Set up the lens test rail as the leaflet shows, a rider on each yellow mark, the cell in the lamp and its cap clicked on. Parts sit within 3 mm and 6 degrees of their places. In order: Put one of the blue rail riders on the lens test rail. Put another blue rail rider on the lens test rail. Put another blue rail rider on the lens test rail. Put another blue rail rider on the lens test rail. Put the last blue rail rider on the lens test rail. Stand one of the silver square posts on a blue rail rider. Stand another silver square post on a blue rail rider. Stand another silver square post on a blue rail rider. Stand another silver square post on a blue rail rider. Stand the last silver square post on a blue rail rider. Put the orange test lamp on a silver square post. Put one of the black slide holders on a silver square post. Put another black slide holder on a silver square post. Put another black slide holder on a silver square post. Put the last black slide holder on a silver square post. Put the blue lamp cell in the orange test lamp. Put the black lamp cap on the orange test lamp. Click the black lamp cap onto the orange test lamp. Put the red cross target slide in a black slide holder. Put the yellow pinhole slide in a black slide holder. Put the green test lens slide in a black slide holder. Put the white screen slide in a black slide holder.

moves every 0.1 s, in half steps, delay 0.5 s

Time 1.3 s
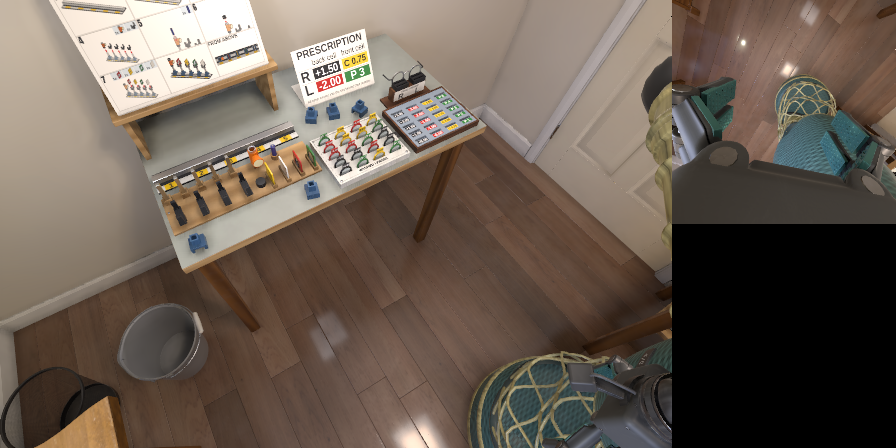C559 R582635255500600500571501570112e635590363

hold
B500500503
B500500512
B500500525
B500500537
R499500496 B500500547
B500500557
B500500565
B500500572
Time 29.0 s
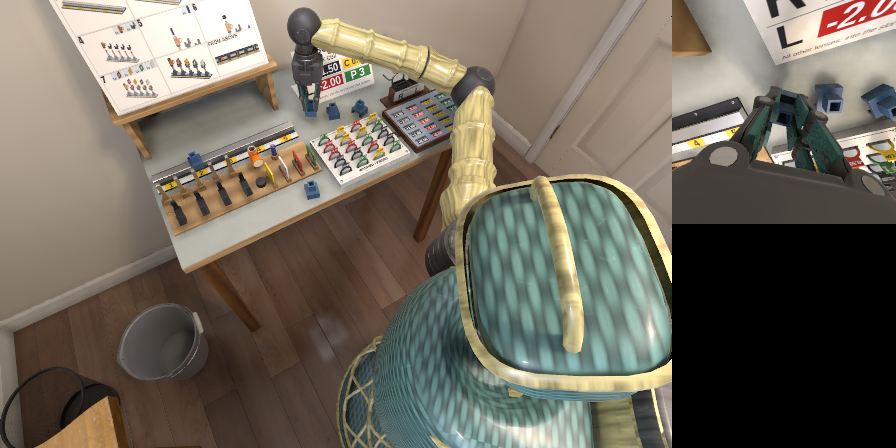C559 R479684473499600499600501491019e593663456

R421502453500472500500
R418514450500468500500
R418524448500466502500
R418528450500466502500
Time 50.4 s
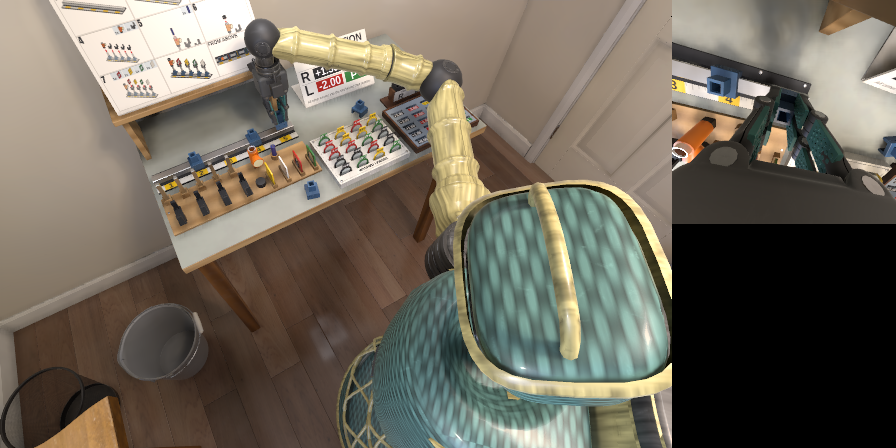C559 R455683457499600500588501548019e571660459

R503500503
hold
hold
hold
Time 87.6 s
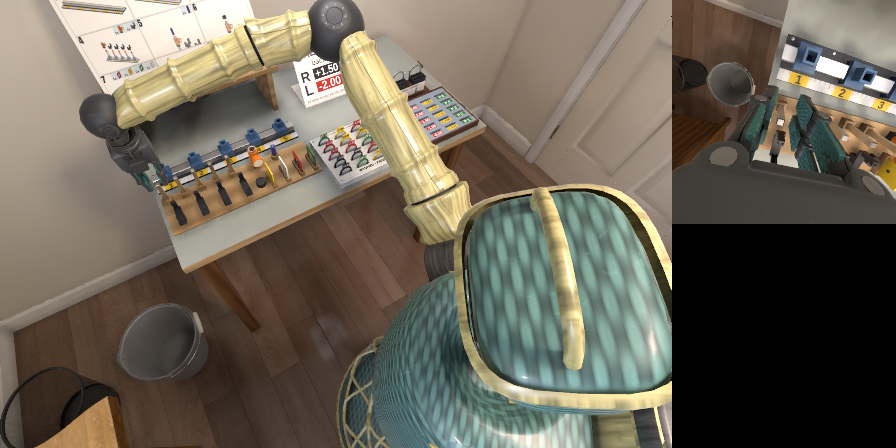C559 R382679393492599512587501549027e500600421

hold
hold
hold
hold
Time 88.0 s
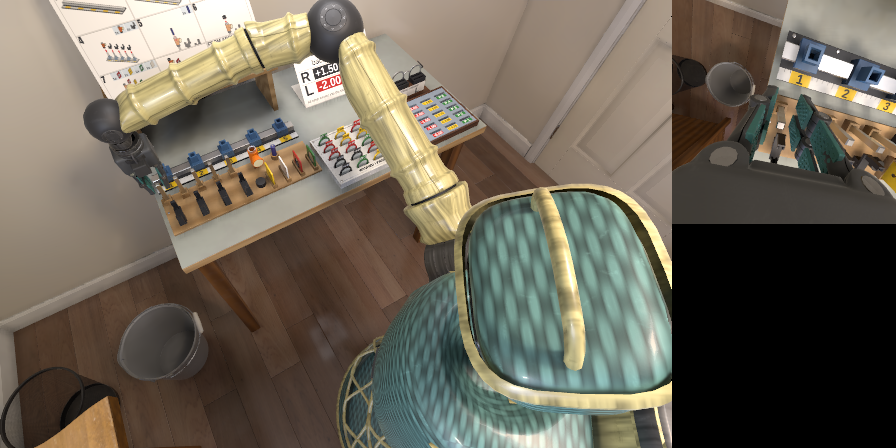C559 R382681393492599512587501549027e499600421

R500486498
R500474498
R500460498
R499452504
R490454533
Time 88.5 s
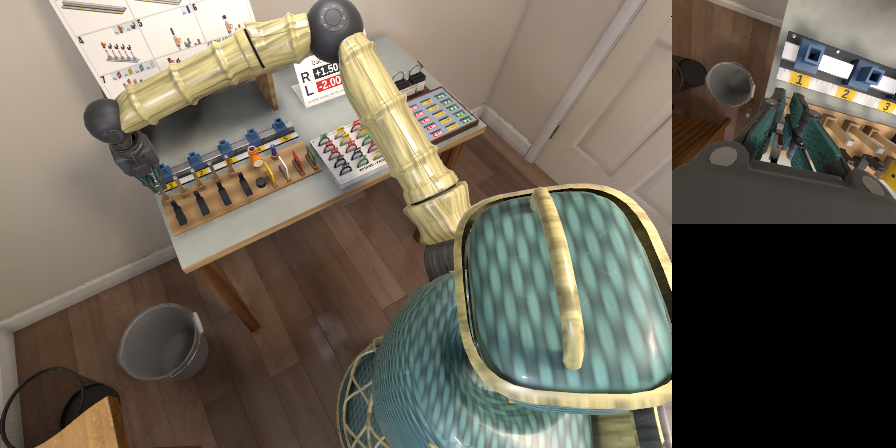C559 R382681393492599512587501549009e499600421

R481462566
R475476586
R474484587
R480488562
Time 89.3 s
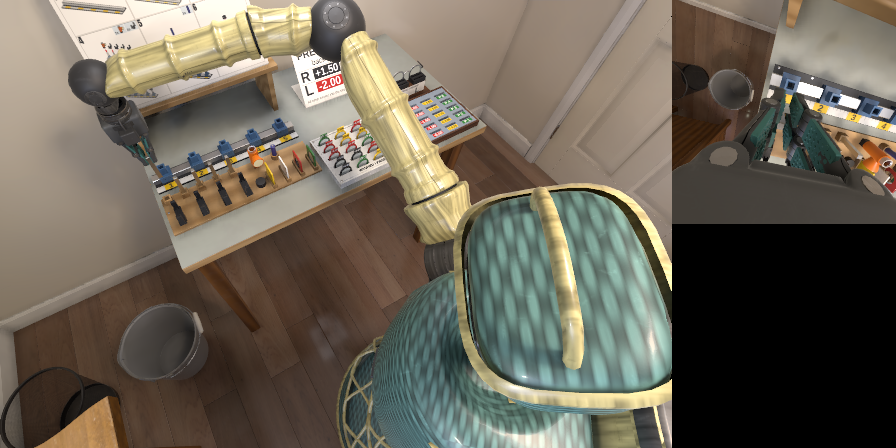C559 R377668408492599511587501549009e500600421

hold
hold
R500506500
R500514500
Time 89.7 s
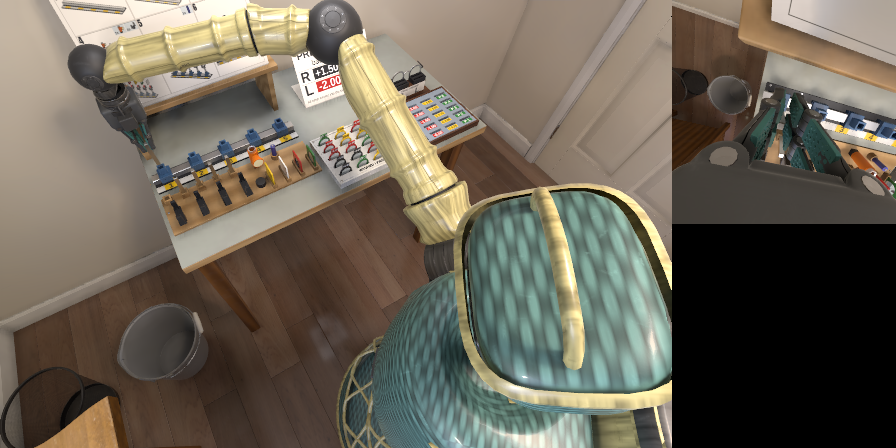C559 R375667415492599512587501549009e499602422

R500520498
R500520498
R500524498
R501528498
R501524498
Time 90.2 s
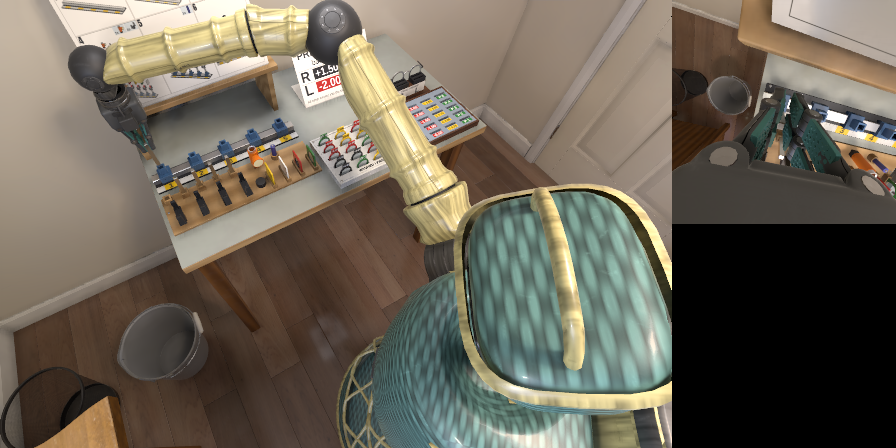C559 R375668416492599512587501549009e499602422

R500512500
R500502498
R500500498
hold
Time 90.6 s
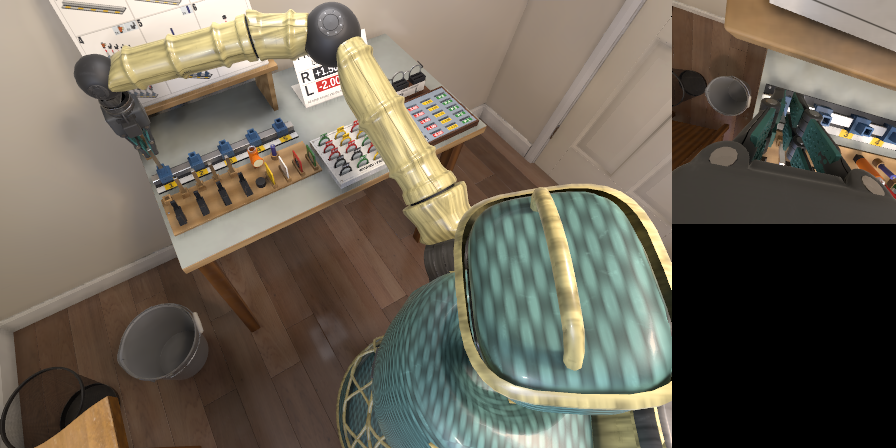C559 R375673415492599512587501549009e498604423

hold
R500500500500500500513
hold
hold
hold
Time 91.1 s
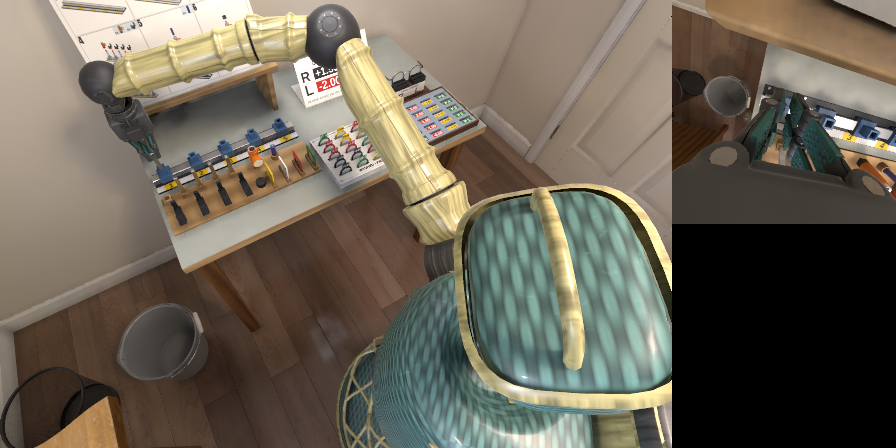C559 R375676415492599512587501549009e498605423

hold
hold
hold
hold
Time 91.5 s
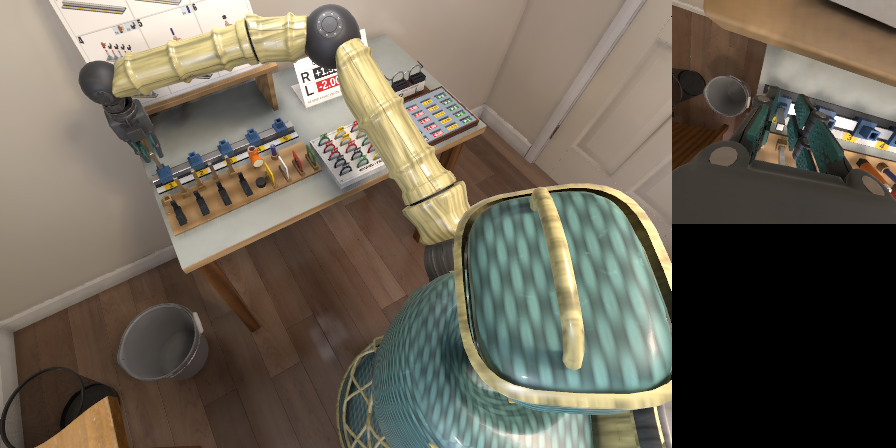C559 R375676416492599512587501549022e498605423

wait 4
R501488498
R501476498
R500472498
R501474496
R513476487e511480493
R528476473500500500503e524474498
R547486456e535478508
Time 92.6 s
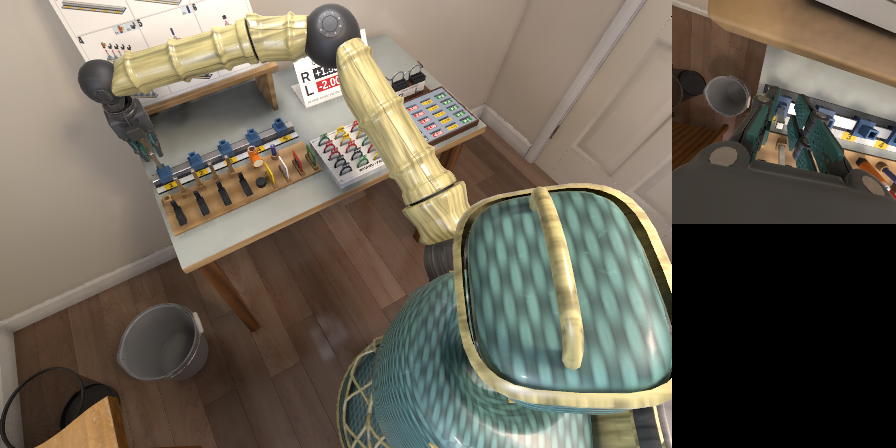C559 R375674416492599512587501549022e498605423

R557504445
R555518448
R549518455
R535514467
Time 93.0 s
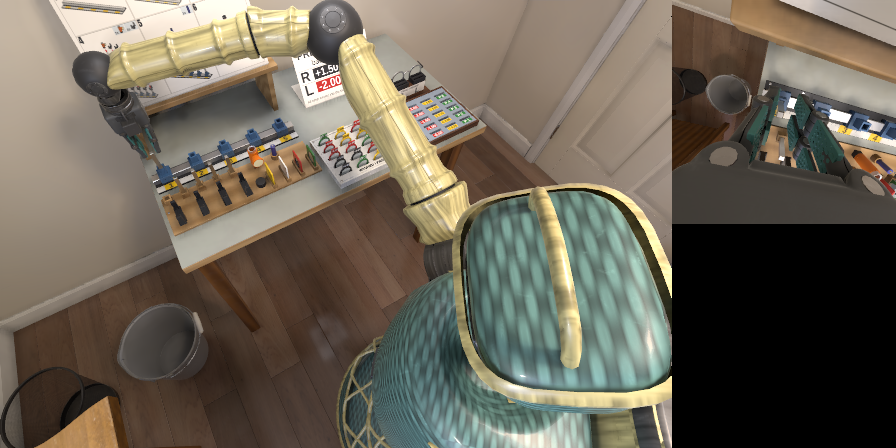C559 R377669414492599512587501549022e500602422

R522508480
R508506490
R503504495
hold
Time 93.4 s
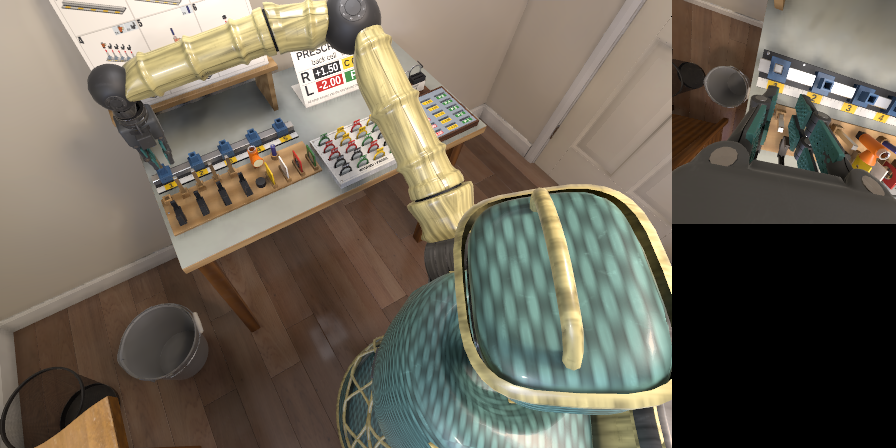C559 R388670403492599512587501549025e508598425

hold
R500498500
hold
hold
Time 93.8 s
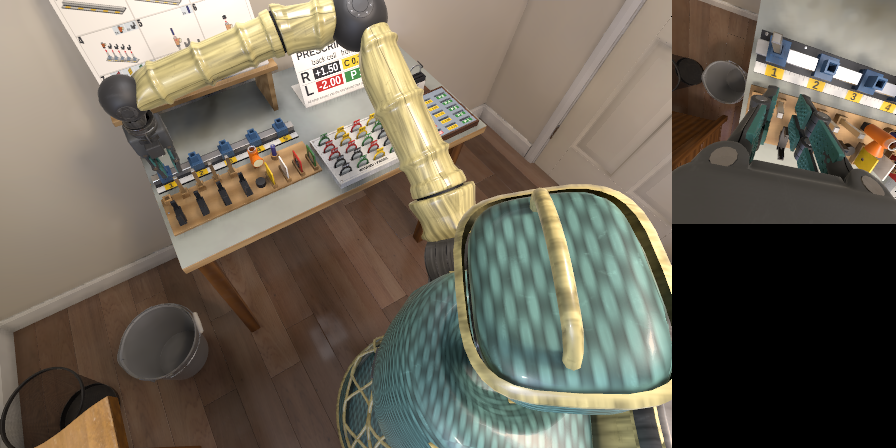C559 R392672399492599512587501549025e511597426

hold
R500510498
R498522499
R498536499
R500540500
R502530500
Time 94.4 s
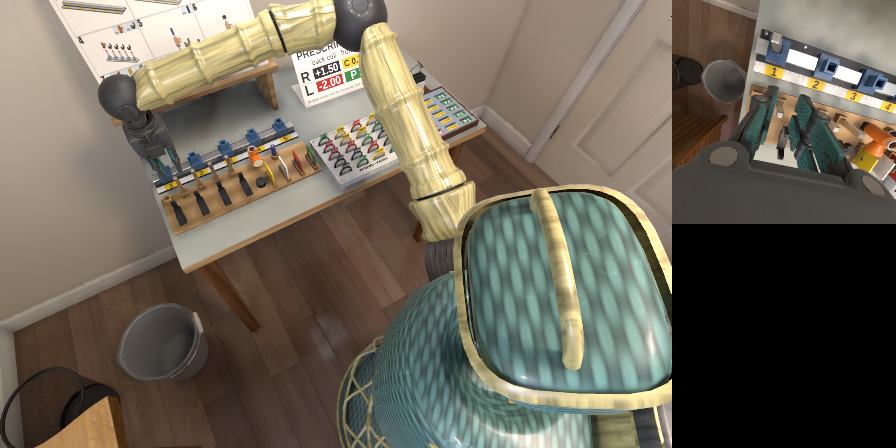C559 R392672399492599512587501549025e511598426

R501514498
hold
R500500498
R500500500500500500475
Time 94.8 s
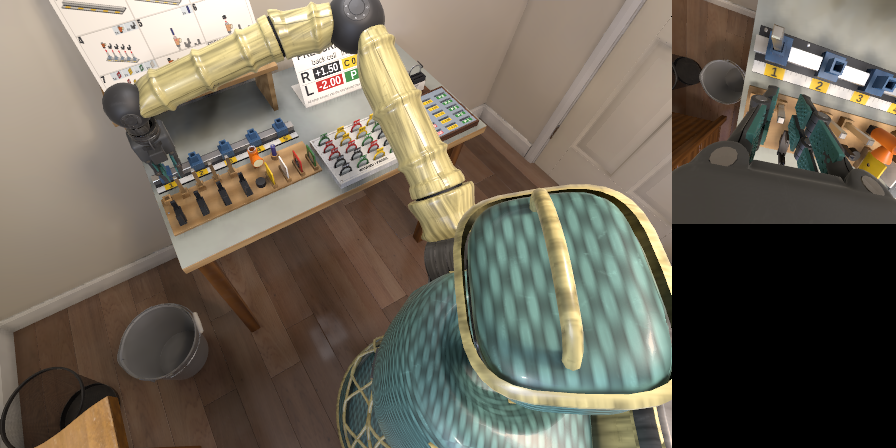C559 R392678399492599512587501549025e510599427

hold
hold
R500498498
hold
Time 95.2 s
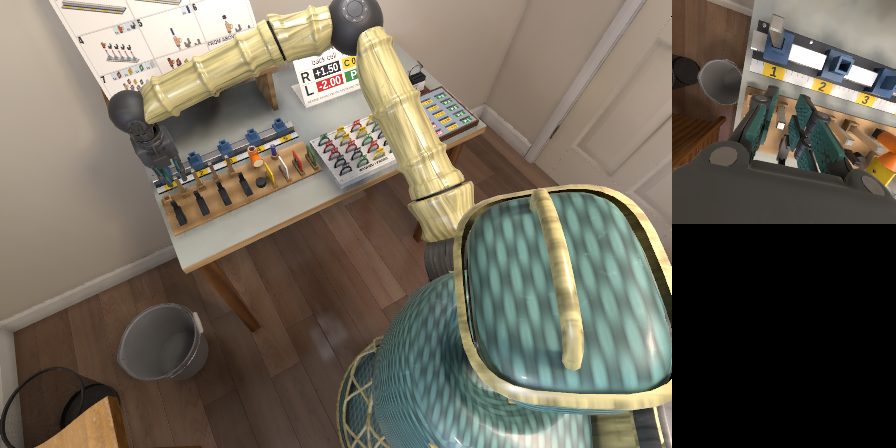C559 R392681399492599512587501549025e509600427

hold
hold
R500486500
R500474498
R501460498
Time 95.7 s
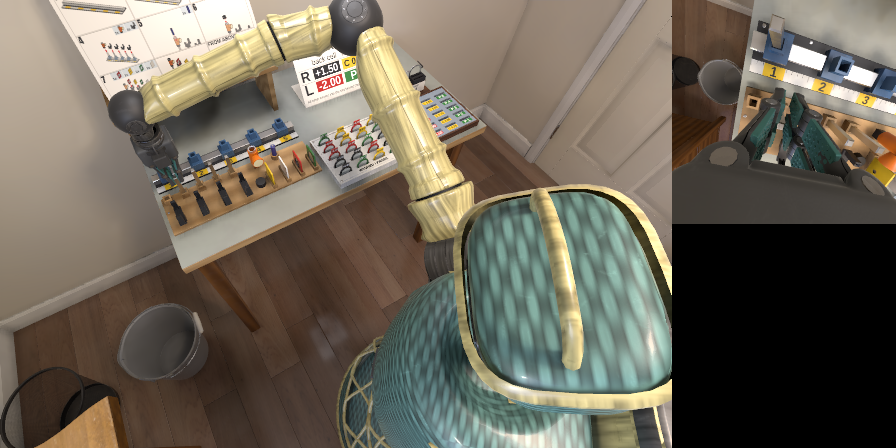C559 R392681399492599512587501549009e509601427

R501454504
R503456530
R507466556
R508478576
R508484584
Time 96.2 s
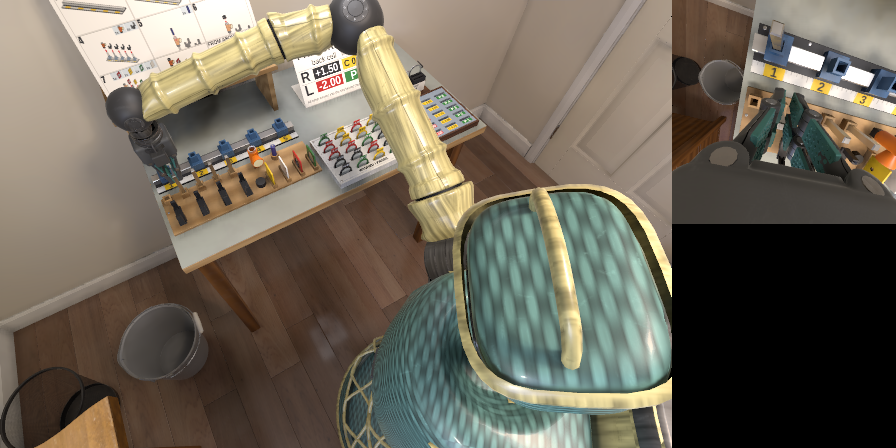C559 R392678399492599512587501549009e510600427

R509488580
R509492570
R506494550
R503498528
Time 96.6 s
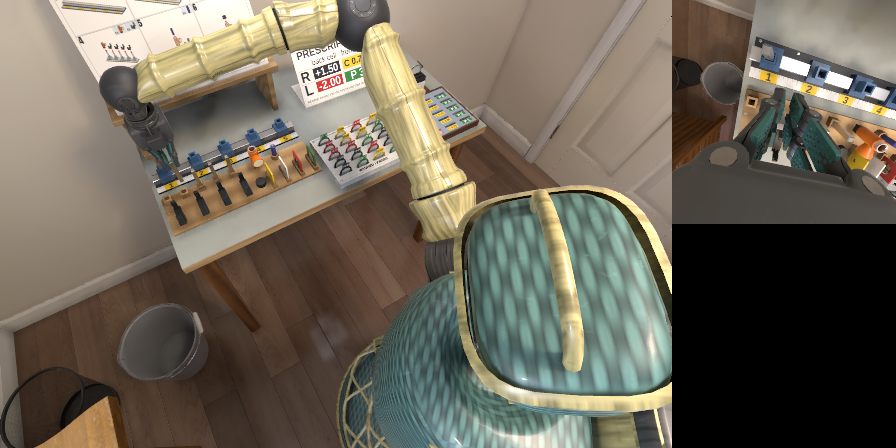C559 R393670405492599512587501549009e513599428

R500498510
R500498502
hold
hold
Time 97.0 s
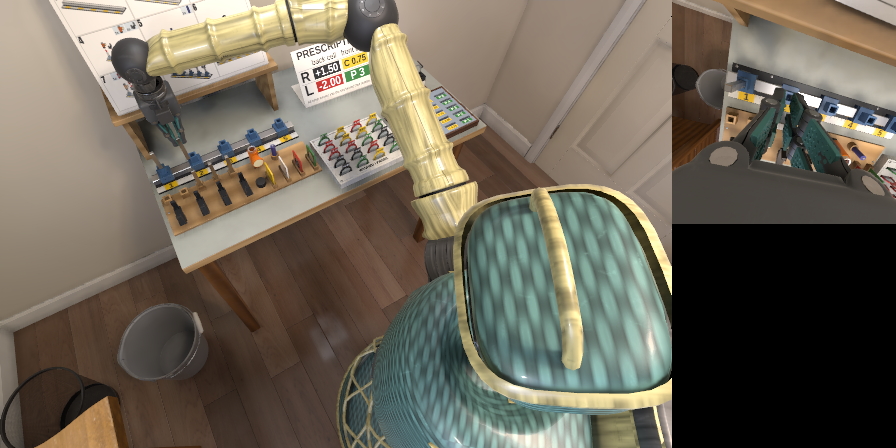C559 R394667423492599511587501549009e518602432

hold
R501504498
R501512498
R500518498
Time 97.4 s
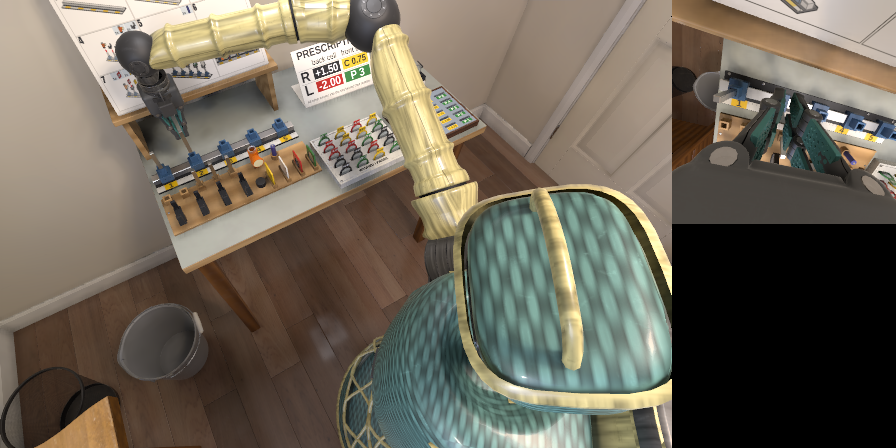C559 R395667427492599512587501549009e519603433

R500520498
R500524500
R500526500
R500520500
R502512500
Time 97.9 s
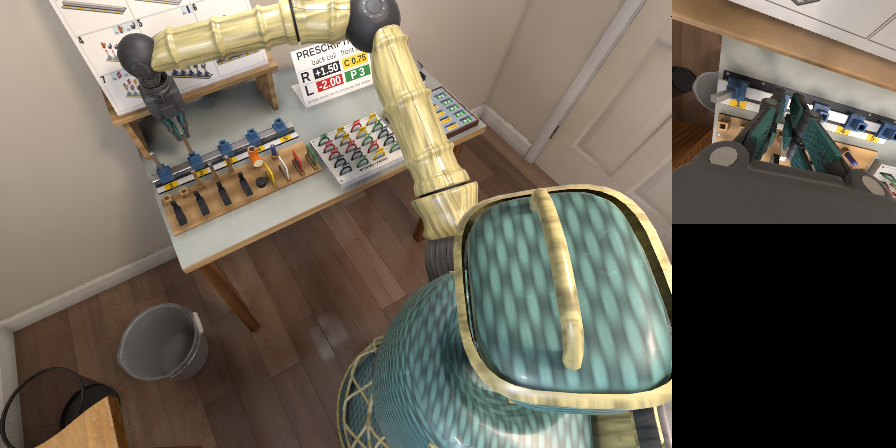C559 R395669427492599512587501549009e519603433

hold
hold
hold
R500500498500500500513
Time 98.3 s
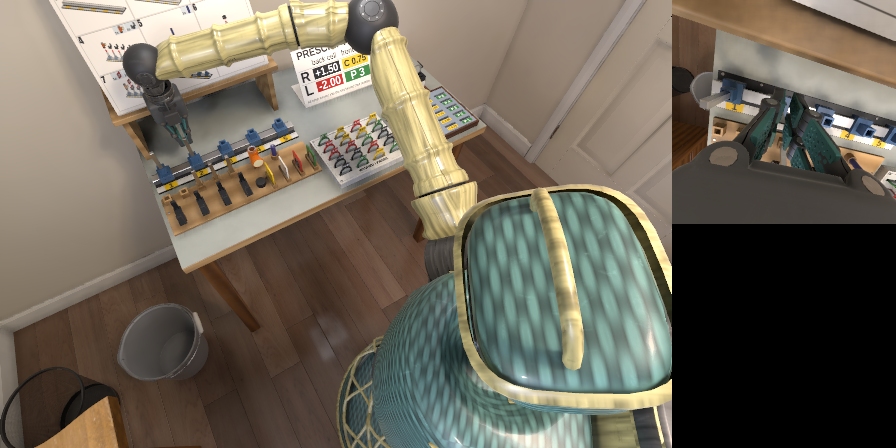C559 R395674427492599512587501549009e518605434

hold
hold
R500498498
hold
hold
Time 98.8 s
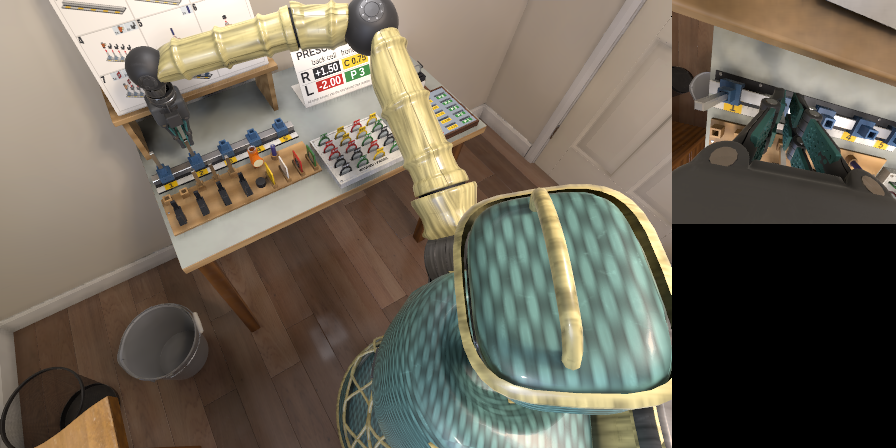C559 R395675427492599512587501549009e518606435

hold
R500488500
R500476498
R501472498
R501474496
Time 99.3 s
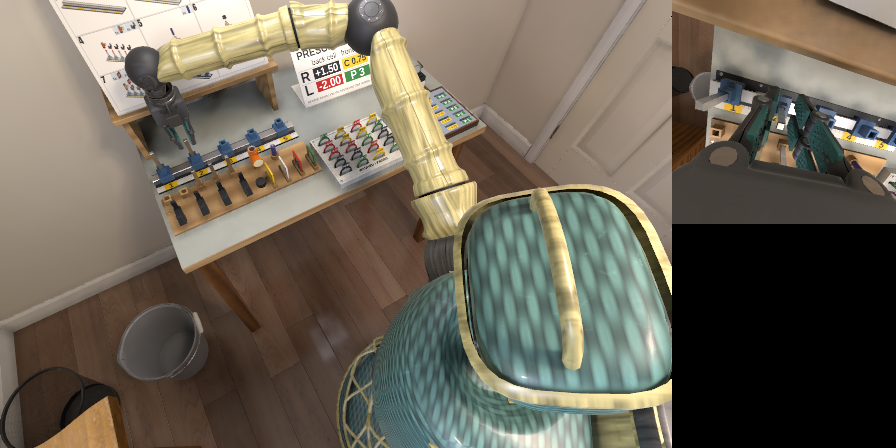C559 R395675427492599512587501549022e518606435

R506474482e504482493
R512476464500500500503e508476490
R519490442e509482494
R524506428
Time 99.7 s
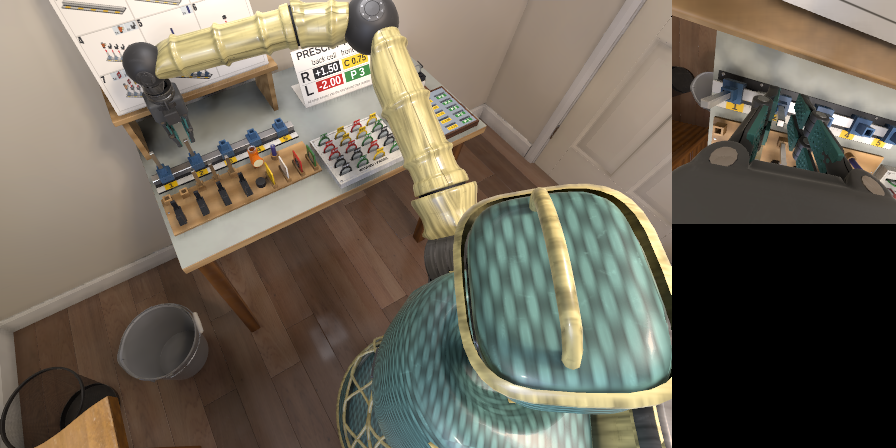C559 R395672427492599512587501549022e518605434

R524518428500500498500
R522518437
R516514455
R508508475
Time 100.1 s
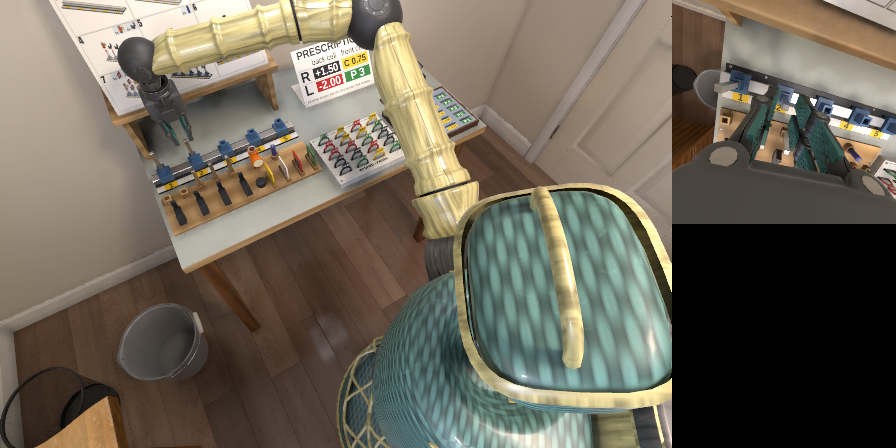C559 R397667421492599512587501549025e520601433

R503504489
R501502496
hold
hold
